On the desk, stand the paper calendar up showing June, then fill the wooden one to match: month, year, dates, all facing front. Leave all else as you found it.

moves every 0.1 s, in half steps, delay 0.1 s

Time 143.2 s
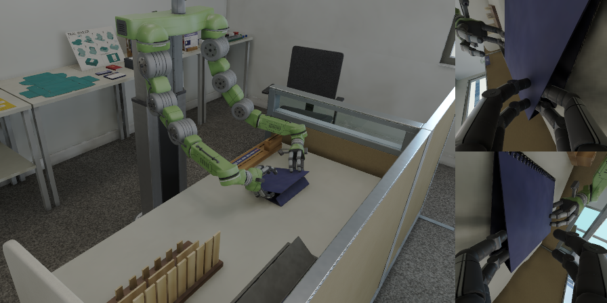C530 R550716570570547554511418557070t518456647i518543647m482543647r482455646e457671594 L583723606485534407536589527000t518506645i518492646m482493645r482506646e523685694

R463496468500528500500t500488500i500512500m500512500r500490501 L498498500
R435490451500536500500t500481499i500517500m500517500r500483500
R417482445500536500500t500483500i500518500m500518500r500481500 L498498500502498496500t500478486m500533477r500461471
R414472459500538500500t500486500i500518500m500518500r500481499
R426464480502538500500t500488500i500515499m500515499r500485499 L498496500500500498500
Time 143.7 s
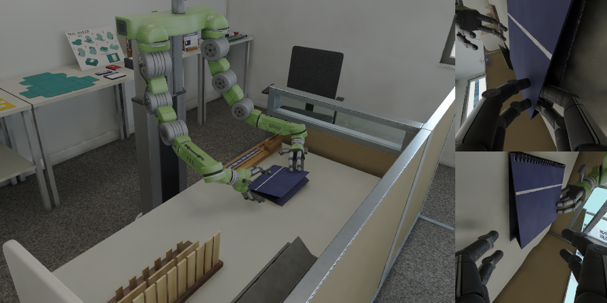C530 R539714560580547537524419553104t518439647i518559647m482559647r482441647e445677601 L583723606486534407535590528000t519505645i518492646m482494645r482506646e523685694

R453466485514530499500t500492500 L500482500488504501500
R480472478528522501500i500504500r500497500 L502466502474508503500
R495478469534516499500m500501500 L504448502469510511500
R497480470536516500500 L504436500470508517500
R495478471536516500500 L503432494476502522500m500534476r500464472
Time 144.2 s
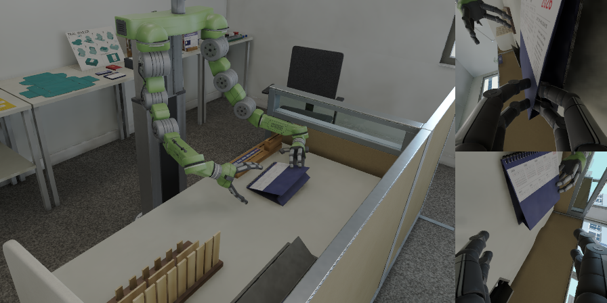C530 R528706553587544523536412532126t518426647i518575646m482574646r482426647e437678607 L583716606480519404532594512000t519505645i518494645m482494645r482504646e527683694

R492476475536516502500 L499436488480494522500
R494474475536514502500 L500442482482484522500m500535475r500465474
R496476478536514502500 L500450480484474522500
R496478478536514500500 L502458482486470523500
R498478480538512500500 L504460484486472523500
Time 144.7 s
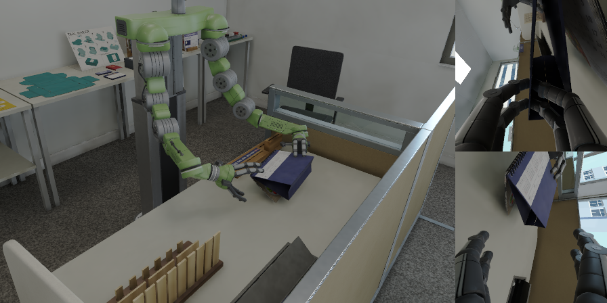C530 R528701546590537524539408496126t518426647i518574647m482574646r482426647e439674601 L585701602487498401514599497000t518504644i518494645m482493645r482503645e523685694

R500476482538512502500 L503460488485472525500
R502478484536512502500 L503460492483472524500
R501478486536512502500 L502460496483472524500
R503476488538510502500 L502460500481474524500
R505474492538510502500 L504462502481474526500
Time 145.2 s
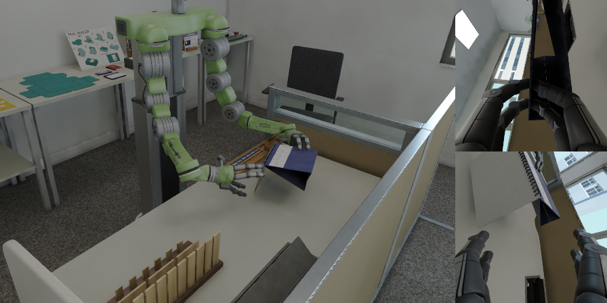C530 R528695541592530525538416461126t518426647i518574647m482574646r482426647e440671596 L587690599514486402496599485000t518505644i518494645m482492645r482503645e510690697

R509476495538510502500 L506464505483474526500
R510476499536510502500 L505464507483476526500
R510478501538508504500 L505466509481476526500
R512478503538508504500 L505470511481476528500t500479487i500535474r500466475
R514476505538508502500 L505470513481476528500
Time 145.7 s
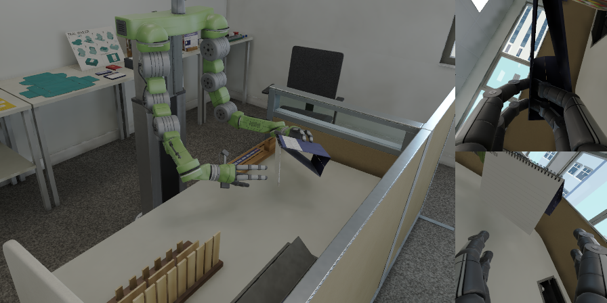C530 R530689540593523527535436432126t518426647i518574647m482574646r482426647e441667594 L589681600539478411479593468000t518505644i518494645m482492645r482503645e501692700

R515476510538508502500 L507472513481478526500
R517476512538508502500 L507474513481478526500
R521476514538506504500 L507476513481480528500
R522478518540504504500 L507478515481480530500
R522476520538504502500 L507480515481480530500
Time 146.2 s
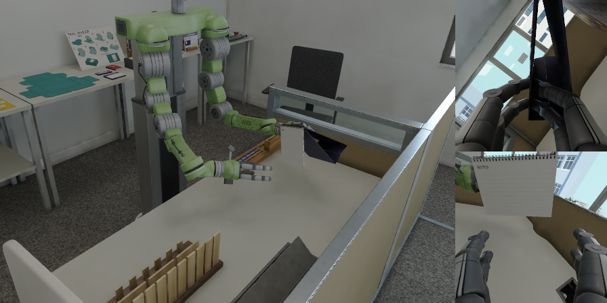C530 R535683541595517527532464412126t518426647i518574647m482574646r482426647e442665594 L591675603561478424466579450000t518505644i518494645m482492645r482503645e495692702

R524478523538506502500 L505482513481480528500
R526478525538504504500 L505482513481480528500
R527476527540504504500 L505486513481482530500
R529476531540504504500 L503488510481482530500
R531478533538502504500e509488513 L503492508483482530500m500536474r500467476e503498492
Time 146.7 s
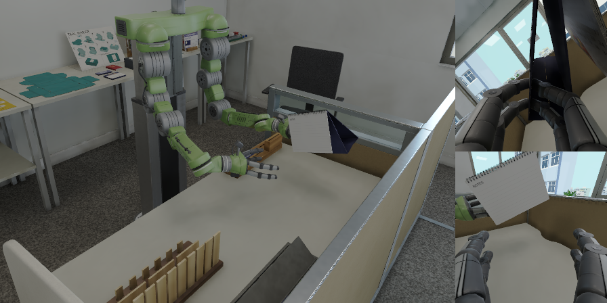C530 R542678547595510528529498404126t518426647i518574647m482574646r482426647e444663596 L594672606578486439458560432000t518505644i518494645m482493645r482503645e493690701

R533476535538502504500e511488513 L501492506483484530500
R533478535540502504500e511490513 L500496504483484530500e505494490
R534478538538502504500 L498496504483484532500
R534478542538500504500 L496498502483484532500
R536478544538500504500 L494498499483484532500
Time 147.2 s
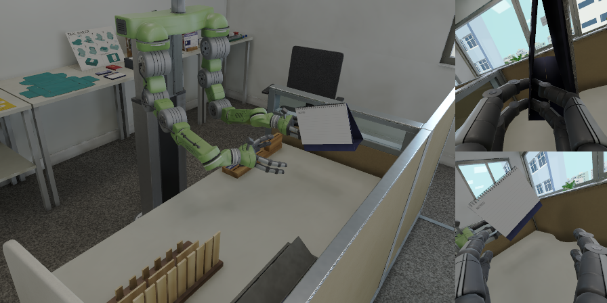C530 R551672556596504529526533409126t518426647i518574647m482574646r482426647e447661601 L594672608588501453456536418000t518505644i518494645m482493645r482503645e494688698

R538478544540500504500 L490504499485486533500
R538478544540500504500 L486502497485486533500
R538478546538498504500 L484504496485486533500
R539478548538498504500 L482504494485486533500
R539478548540498504500 L479506492487488533500
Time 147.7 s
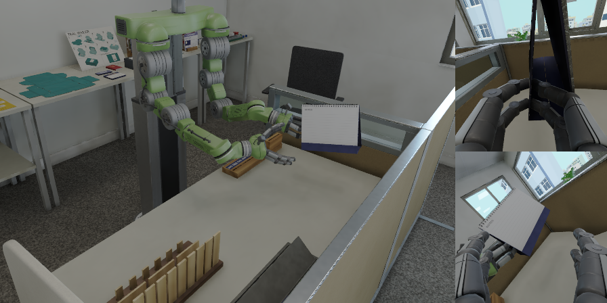C530 R561667567595498530524564427126t518426647i518574647m482574646r482426647e449659605 L592673607590522463460511409000t518505644i518494645m482493645r482503645e496685692

R539478548540498504500 L475504491487488533500
R539478550538498506500 L475504491487490531500
R539478550538498506500 L482502496492492519500
R537480548536496506500 L492498499t500480488i500536473m500537473r500467477
R523488530524498502500 L498498502498500500500
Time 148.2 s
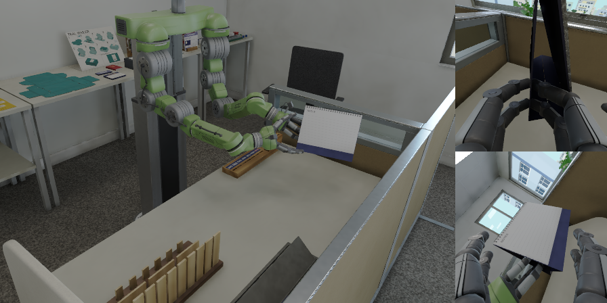C530 R572661579595492530521586454126t518426647i518574647m482574646r482426647e452658609 L586676605585542469469492405000t518505644i518494645m482493645r482503645e499681686

hold
R498498504
hold
R498498502
hold
